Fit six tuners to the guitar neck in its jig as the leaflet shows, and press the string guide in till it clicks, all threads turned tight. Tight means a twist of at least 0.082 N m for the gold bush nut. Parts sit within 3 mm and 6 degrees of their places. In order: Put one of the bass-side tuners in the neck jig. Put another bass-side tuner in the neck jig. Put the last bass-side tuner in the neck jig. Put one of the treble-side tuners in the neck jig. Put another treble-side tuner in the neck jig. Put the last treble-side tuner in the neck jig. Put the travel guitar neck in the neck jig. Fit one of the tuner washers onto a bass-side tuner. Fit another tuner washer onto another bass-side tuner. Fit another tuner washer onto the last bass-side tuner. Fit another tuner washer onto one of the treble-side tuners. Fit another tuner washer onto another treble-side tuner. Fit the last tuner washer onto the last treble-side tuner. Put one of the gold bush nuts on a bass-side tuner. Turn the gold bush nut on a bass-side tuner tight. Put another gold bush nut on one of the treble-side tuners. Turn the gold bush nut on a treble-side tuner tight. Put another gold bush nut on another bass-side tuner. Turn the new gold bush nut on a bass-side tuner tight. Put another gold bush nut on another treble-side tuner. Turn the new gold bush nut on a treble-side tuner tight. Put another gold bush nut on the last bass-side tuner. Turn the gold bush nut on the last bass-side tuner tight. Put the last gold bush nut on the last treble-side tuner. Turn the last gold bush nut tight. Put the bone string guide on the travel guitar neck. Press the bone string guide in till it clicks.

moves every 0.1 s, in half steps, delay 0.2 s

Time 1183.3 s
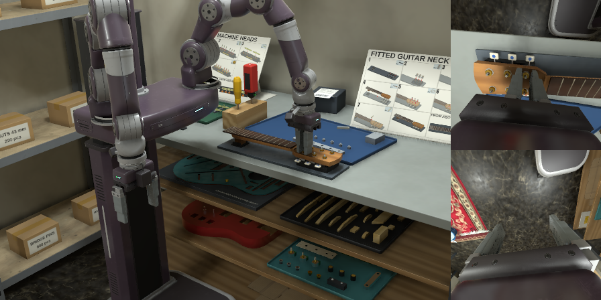C523 R438677561500600500563500578094e430553582 L554682660500600499417501556018e525563676

L498498501498392501500
L498498501498432501500
L498498501500474500500
hold
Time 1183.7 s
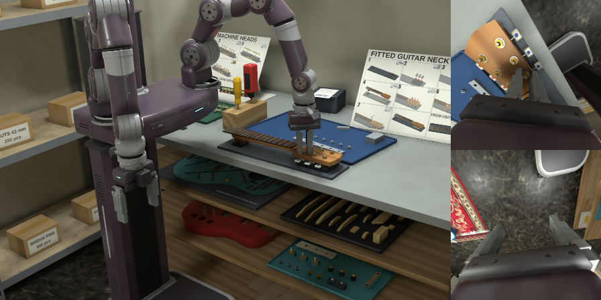C523 R438677561500600500563500578094e430553582 L554682660500600499402500479018e525563676

hold
L499498503500502500489
hold
hold
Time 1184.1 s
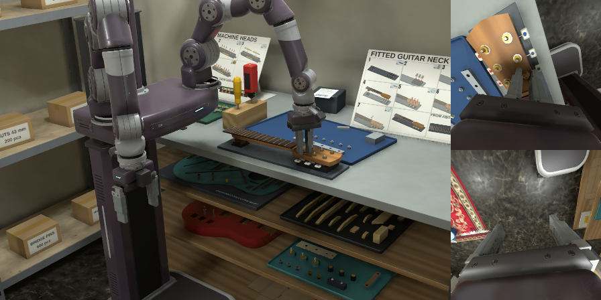C523 R438677561500600500563500578094e430553582 L554682660500600499403500474018e525563676

hold
L498500501500508500500
L498500501500548500500
L498500501499592498500
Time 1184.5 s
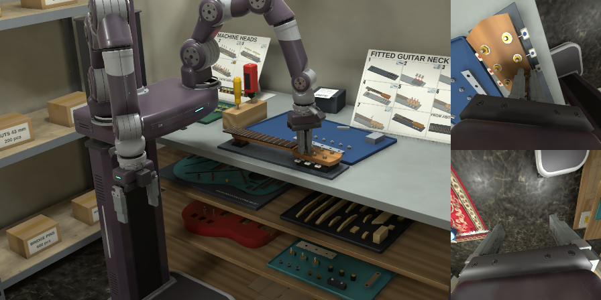C523 R438677561500600500563500578094e430553582 L554682660500600499403500476011e525563676

L498500501501612497500
L498500501502614499500
L498500501502616499500
L499500503502616499500
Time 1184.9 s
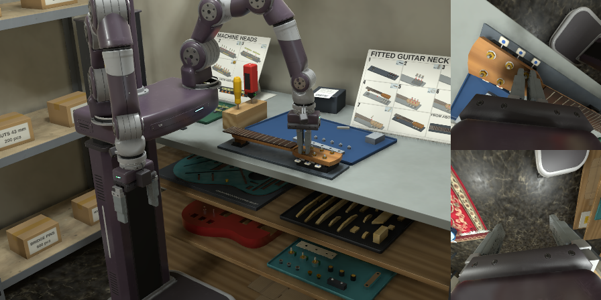C523 R438677561500600500563500578094e431553582 L554682660500600499413501550011e525563676

L499500503502616499500
L498500501502616499500
L498500501501616497500
L499500503501616497500
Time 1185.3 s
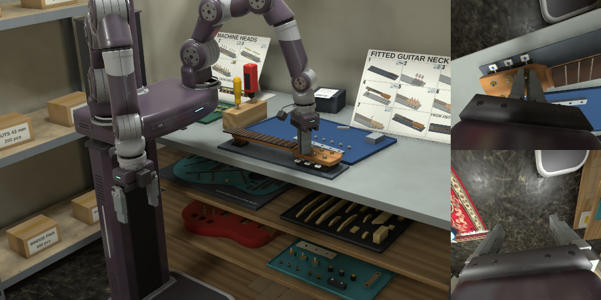C523 R438677561500600500563500578094e430553582 L554682660500600499483501599011e525563676

L499500503502616499500
L499500503502616499500
L499500503502616499500
L499500503501616497500
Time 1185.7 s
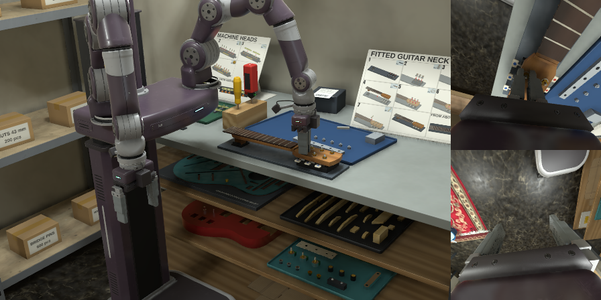C523 R438677561500600500563500578094e430553582 L554682660500600498565501576011e525563676

L499500503502616496500
L499500503502616496500
L499500503502616499500
L499500503502616499500
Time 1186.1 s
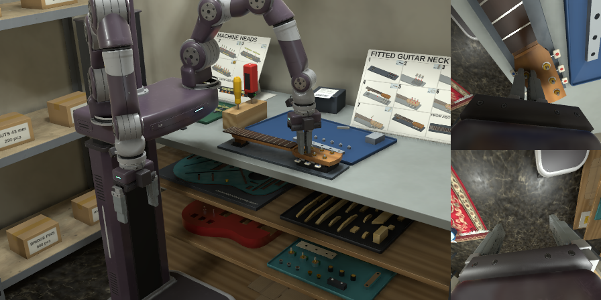C523 R438677561500600500563500578094e430553582 L554683660500600499600500500011e525563676

L499500503501616497500
L499500503501616497500
L499500503501616497500
L499500503501616497500
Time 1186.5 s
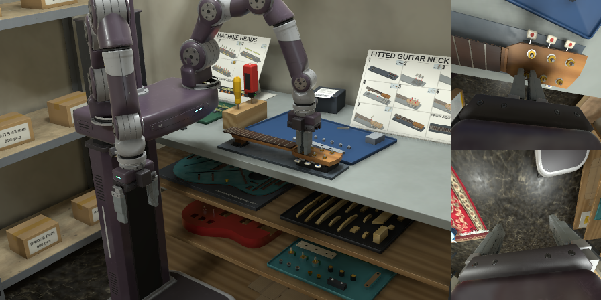C523 R438677561500600500563500578094e430553582 L554683660500600499564499423011e525563676

L499498503501616497500
L499498503501608497500
L499498503501568497500
hold
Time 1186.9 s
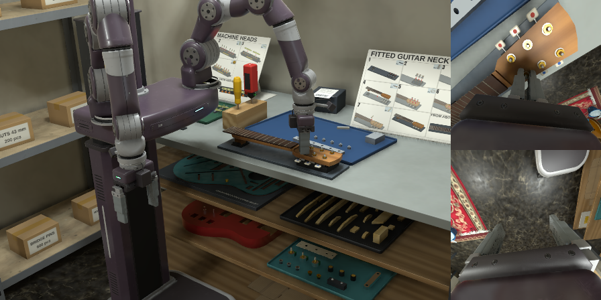C523 R438677561500600500563500578094e430553582 L554683660500600499484499401011e525563676

hold
L499498503500500500500
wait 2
L499498503500500500510
L499498503500500500507
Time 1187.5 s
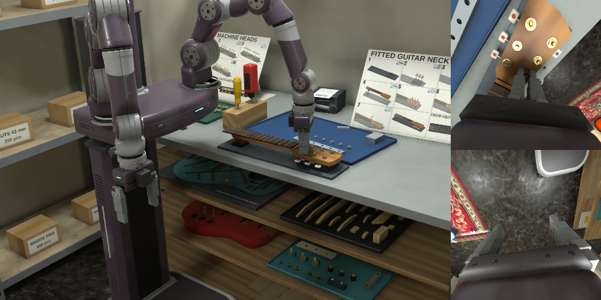C523 R438677561500600500563500578094e430553582 L554683660501600499474499403011e525563676

hold
L500500500
L500500500500492500500
L498498501500452500500
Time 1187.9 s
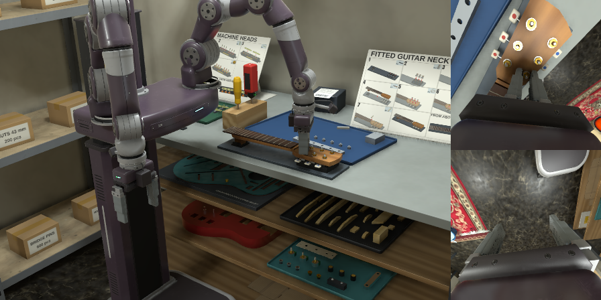C523 R438677561500600500563500578094e430553582 L554683660501600499474499403018e525563676

L498496501498408501500
L498498501498388501500
L499498503499384503500
L499498503499384503500
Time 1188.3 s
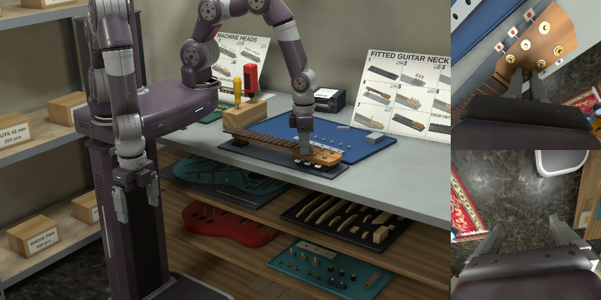C523 R438677561500600500563500578094e430553582 L554682660501600499520499402018e525563676

L500498500498384501500
L498500501498384501500
L498500501498384501500
L498498501499384503500
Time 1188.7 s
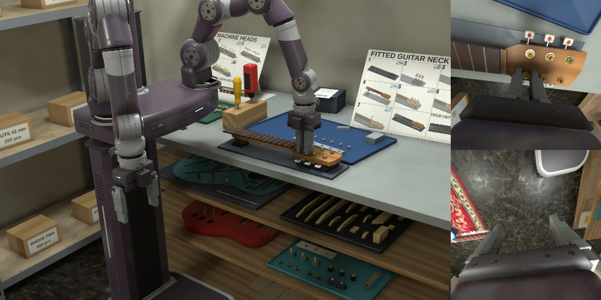C523 R438677561500600500563500578094e430553582 L554682660501600499588499452018e525563676

L498498501499384503500
L499500503498384501500
L499500503498384501500
L498498501498384501500
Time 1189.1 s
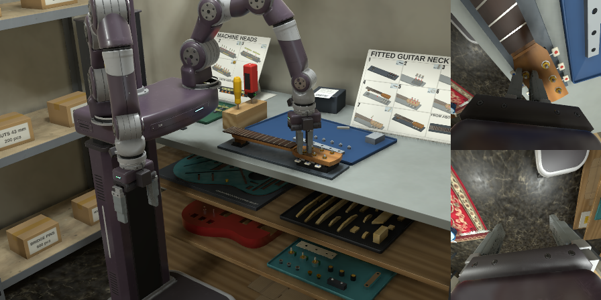C523 R438677561500600500563500578094e430553582 L554682660500600499593500536018e525563676

L498498501498384501500
L498498501498384501500
L498498501497384502500
L498498501497384502500
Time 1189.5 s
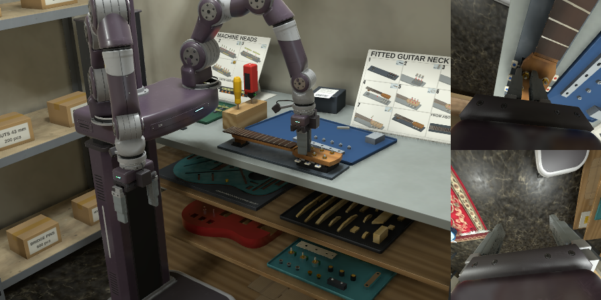C523 R438677561500600500563500578094e430553582 L554682660501600499532501595018e525563676

L499498503499384503500
L499500503499384503500
L500500500498384501500
L500498500498384501500
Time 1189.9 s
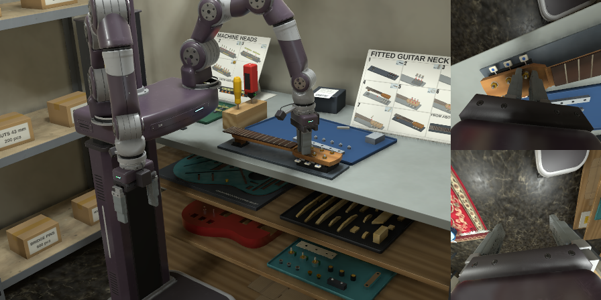C523 R438677561500600500563500578094e430553582 L554682660500600499448501585018e525563676

L498498501498384501500
L499498503498386501500
L499498503498392501500
L498498501500432500500
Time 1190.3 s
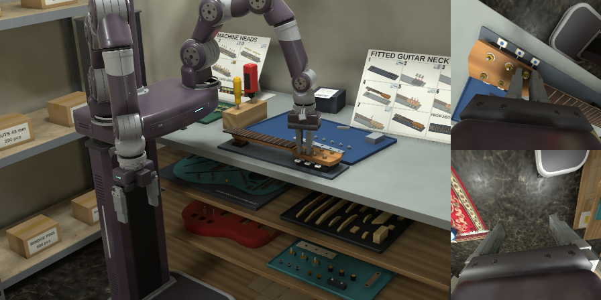C523 R438677561500600500563500578094e430553582 L554683660500600499401500515018e525563676

L498498501500476500500
hold
hold
L498500501500502500489
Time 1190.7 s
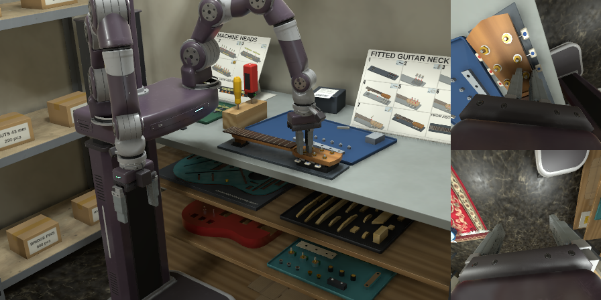C523 R438677561500600500563500578094e430553582 L554682660500600499404500474018e525563676

hold
hold
hold
L498498501500506500500
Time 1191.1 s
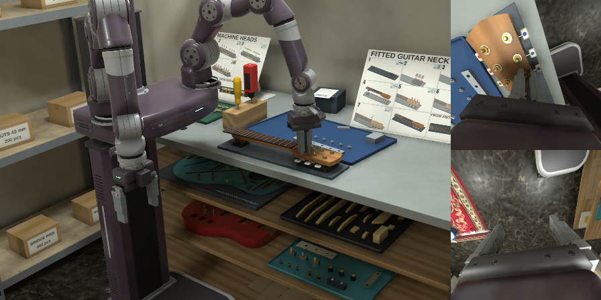C523 R438677561500600500563500578094e431553582 L554682660500600499403500474011e525563676

L498500501500544500500
L498500501501588497500
L499500503501606497500
L499500503502608499500
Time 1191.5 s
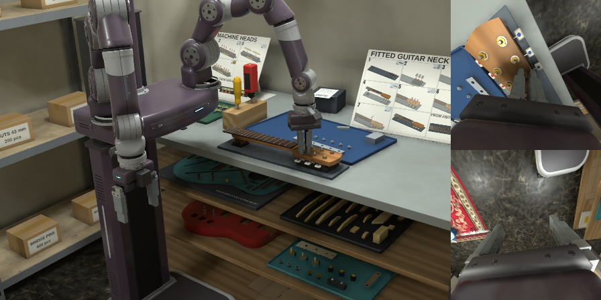C523 R438677561500600500563500578094e431553582 L554682660501600499400501508011e525563676

L498500501502608499500
L498500501502610499500
L498500501502610499500
L498500501502610499500
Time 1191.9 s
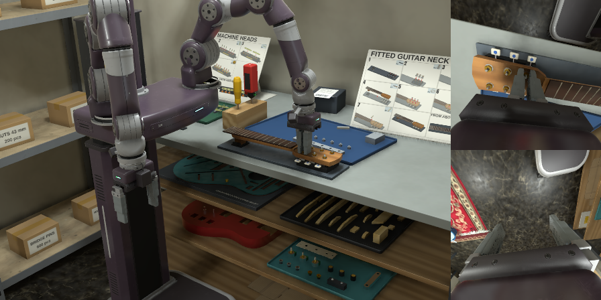C523 R438677561500600500563500578094e430553582 L554682660501600499437501578011e525563676

L499500503502608499500
L499500503502608499500
L499500503502610499500
L499500503502608499500
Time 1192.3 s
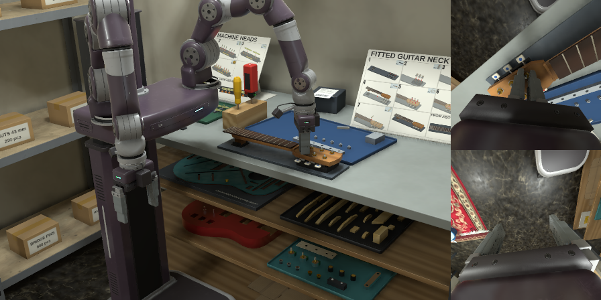C523 R438677561500600500563500578094e430553582 L554683660500600499514501599011e525563676

L499500503502608499500
L499500503501610497500
L499500503501610497500
L499500503502608499500
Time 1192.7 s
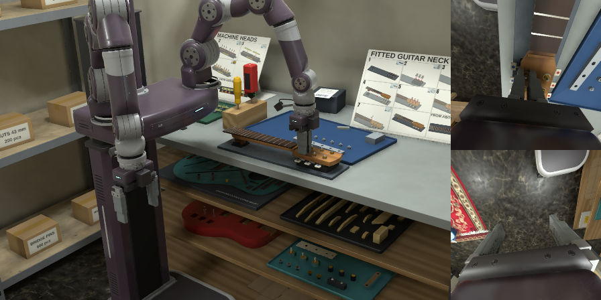C523 R438677561500600500563500578094e430553582 L554683660500600499582501557011e525563676

L499500503502608499500
L499500503501608497500
L499500503501610497500
L499500503501610497500
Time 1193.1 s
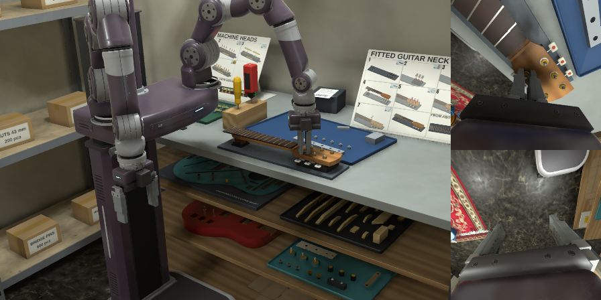C523 R438677561500600500563500578094e430553582 L554683660500600498598500479011e525563676

L499498503501608497500
L499498503501608497500
L499498503502610496504
L499498503501604497500
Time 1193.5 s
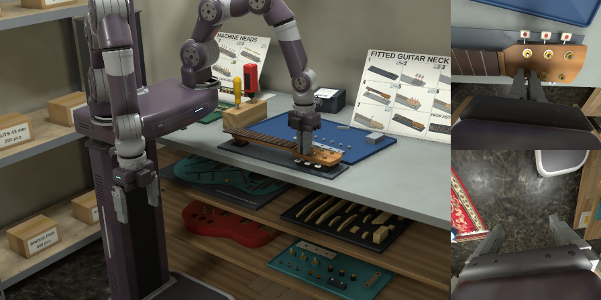C523 R438677561500600500563500578094e430553582 L554683660500600498552499415012e525563676

L498498501500564500500
L499498503500522500490
hold
hold
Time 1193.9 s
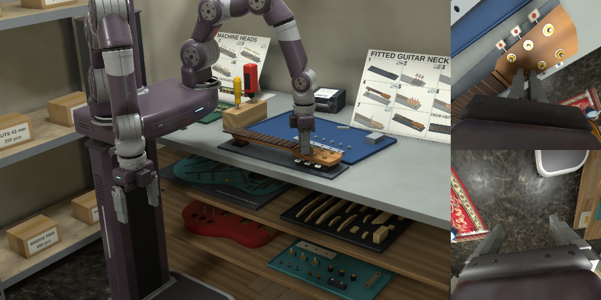C523 R438677561500600500563500578094e430553582 L554683660500600499505499400013e525563676

hold
hold
L499498503500500500510
L499498503500500500507
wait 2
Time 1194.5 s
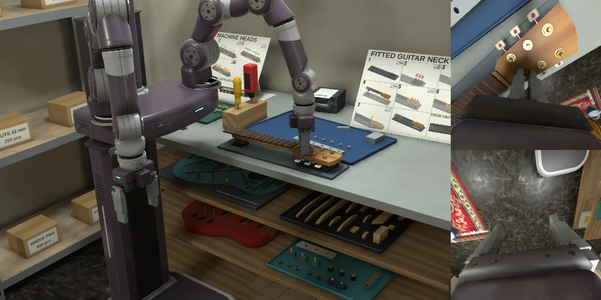C523 R438677561500600500563500578094e430553582 L554683660500600499505499400021e525563676

L498490501
L498472501
L498462501
L498466501
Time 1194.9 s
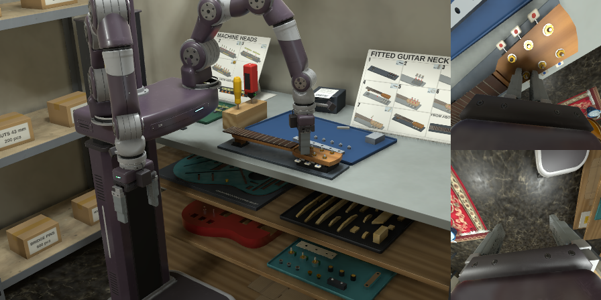C523 R438677561500600500563500578094e431553582 L554681660500600499505499400020e524561677

L498478501
hold
hold
hold
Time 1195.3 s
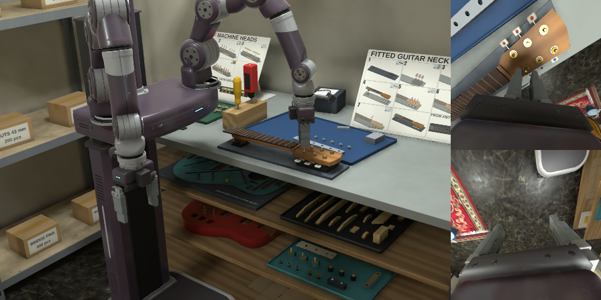C523 R438677561500600500563500578094e431553582 L554675660500600499505499400020e521558678

L511498522500478500496
L522498545500456500500
L534498566500434500500
L543498579500420500500
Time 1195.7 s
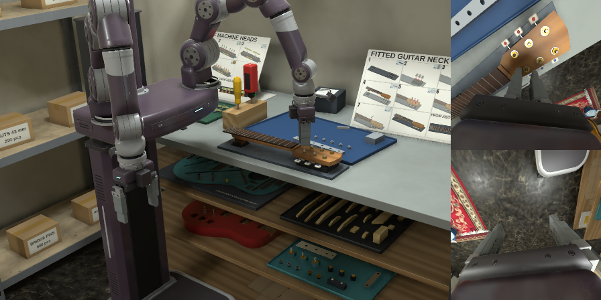C523 R438677561500600500563500578094e430553582 L555675663500600499516499401016e523558680

L544498586500412500500
L545498587501410502500
L545500587501410502500
L546498589502410499500
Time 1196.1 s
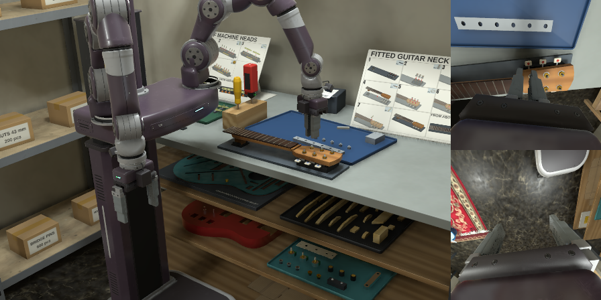C523 R438677561500600500563500578094e430553582 L564675679500600498569499427016e528559691

L545498587502410499500
L545498587503410501500
L545498587503410501500
L545500587502410499500
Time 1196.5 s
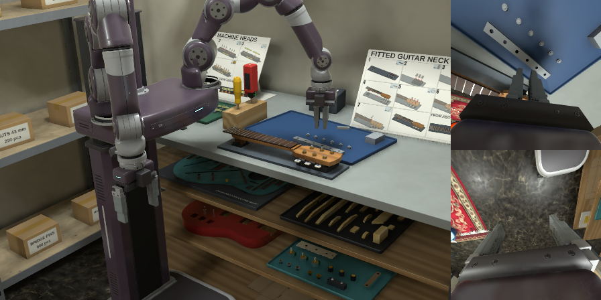C523 R438677561500600500563500578094e430553582 L575675697500600499599500486016e533563702

L545498587502410499500
L545500587500410500500
L544508586502410499500
L543518584502414499500
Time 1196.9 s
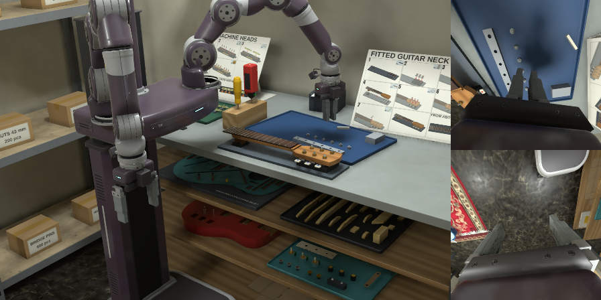C523 R438677561500600500563500578094e430553582 L585675716500600499586501551016e538568712

L540530574502422499500
L532536562502434499500
L522532545501452497500
L516524530501468497500
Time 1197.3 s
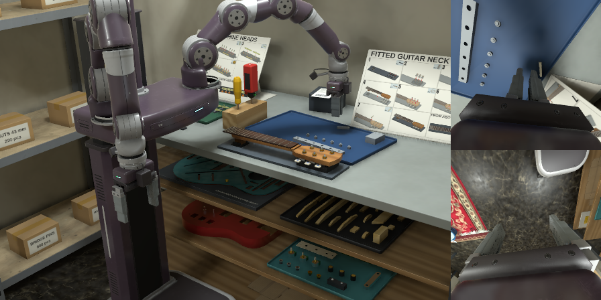C523 R438677561500600500563500578094e431553582 L594680733499600500541501591016e543580721

L507512516502484499500
hold
hold
hold
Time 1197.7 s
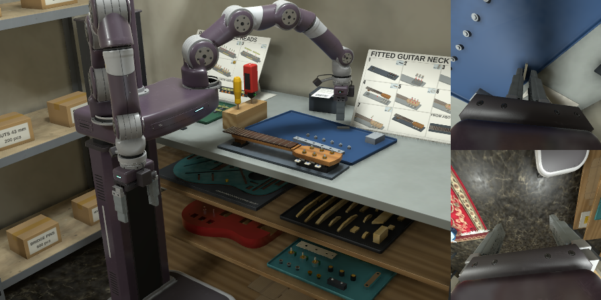C523 R438677561500600500563500578094e430553582 L597685738499600500521500598016e545585723

hold
hold
L498496497
hold
L497498499
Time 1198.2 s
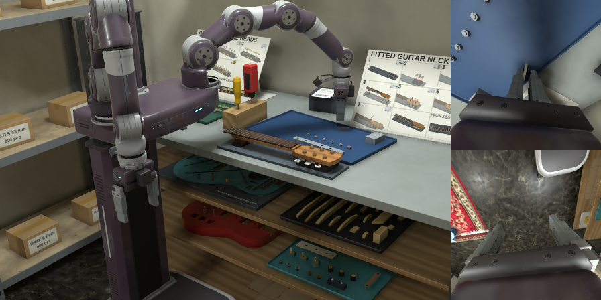C523 R438677561500600500563500578094e431553582 L597685738500600500522500598016e545584723

hold
hold
L496512500
L494528501499498498500
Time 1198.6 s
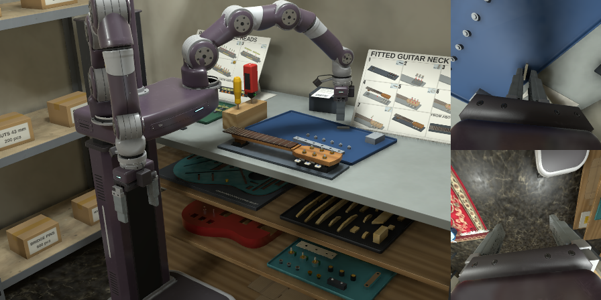C523 R438677561500600500563500578094e431553582 L597685738500600500522500598016e545584723

L495530503
L495522503
L497516502
L497514499
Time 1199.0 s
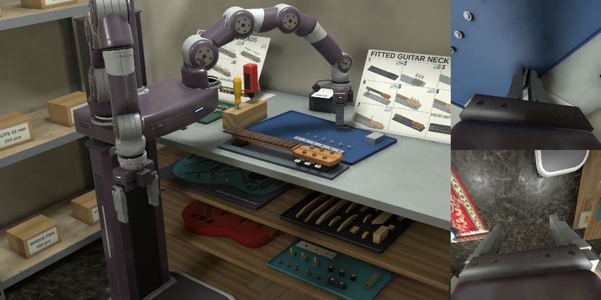C523 R438677561500600500563500578094e431553582 L597691738500600500521500598016e546588724

L497508499
hold
hold
L497498499500500500484
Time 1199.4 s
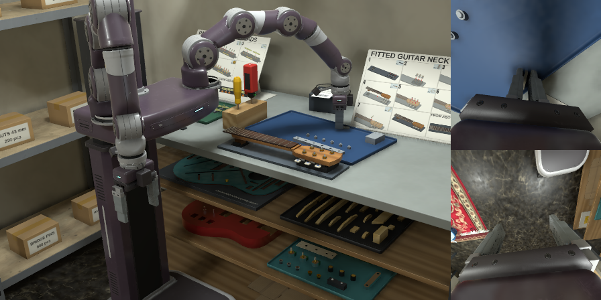C523 R438677561500600500563500578094e431553582 L596693738500600500521500598016e546590724

hold
hold
hold
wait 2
L494472494500506500500
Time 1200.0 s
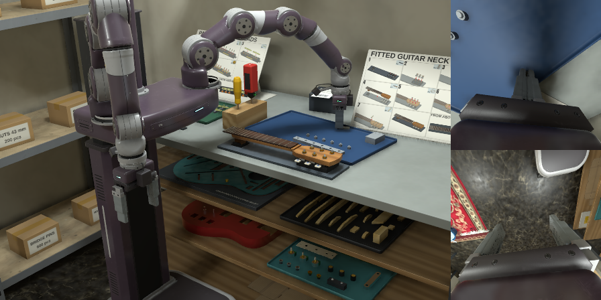C523 R438677561500600500563500578094e431553582 L596693738500600500521500598004e546590724

L486448485500514500500
L470432462500536500500
L453428437500556500500
L443428424500568500500
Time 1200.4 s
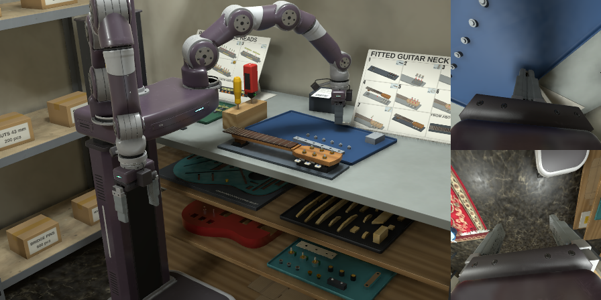C523 R438677561500600500563500578094e431553582 L594685734501600500534500594004e543580721

L438436418499574503500
L435452415499580503500
L433470412499582503500
L431486408499584503500
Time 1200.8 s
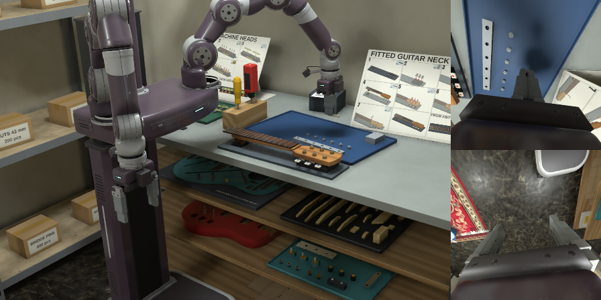C523 R438677561500600500563500578094e431553582 L581672717501600500578499563004e534563711

L430494406498588501500
L429498405498588501500
L430498406498586501500
L430500409498586501500
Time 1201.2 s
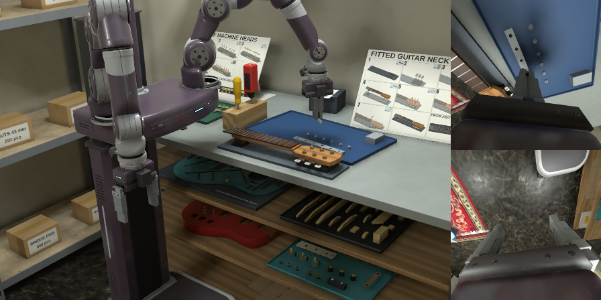C523 R438677561500600500563500578094e431553582 L567670697501600500600499504004e526556700

L434500413498582501500
L445500428498568501500
L457504447498550501500
L473514467498532501500
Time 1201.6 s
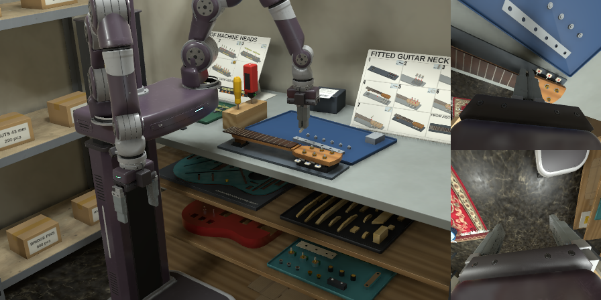C523 R438677561500600500563500578094e431553582 L554670680501600500586499449004e519552690

L487524482498516501500
L494528494498506501500
L497528499
L498516501
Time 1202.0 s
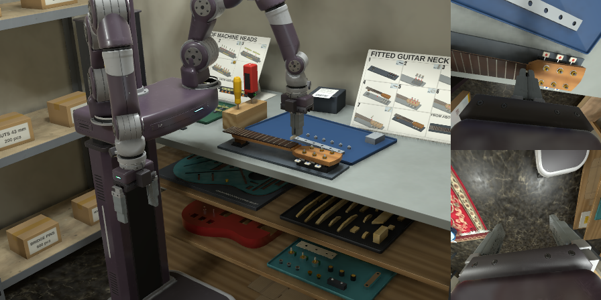C523 R438677561500600500563500578094e431553582 L550675675500600499577500436004e520555686

L498504501
hold
hold
hold
hold
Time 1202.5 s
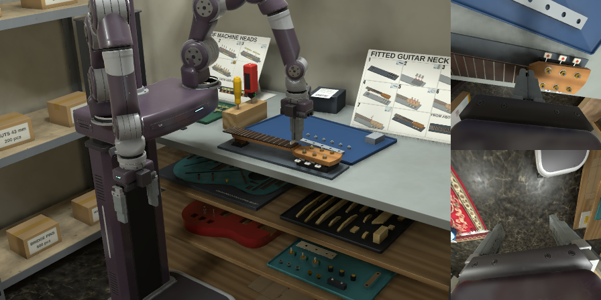C523 R438677561500600500563500578094e430553582 L550677675500600499577499436004e521556686

L499500503
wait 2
L499498503
hold
L500500500
L503504498502500499500
L505510497503500501500
L503512498503500501500
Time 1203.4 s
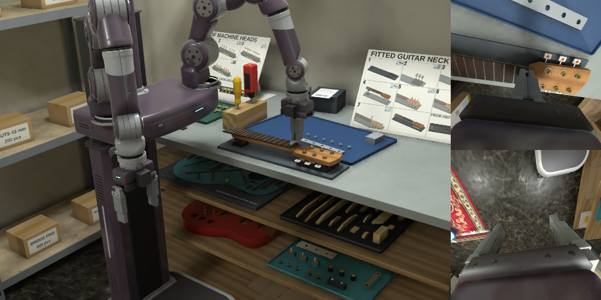C523 R438677561500600500563500578094e431553582 L550677675500600499577499436004e522557686

L500508500
L498504501
hold
L498498504
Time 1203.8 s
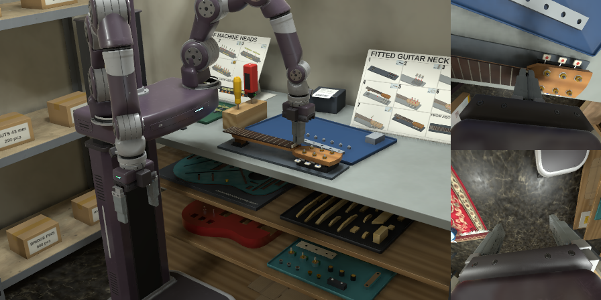C523 R438677561500600500563500578094e431553582 L551680674500600500577501436004e523559684

L498498504
L498500504
hold
L498502501
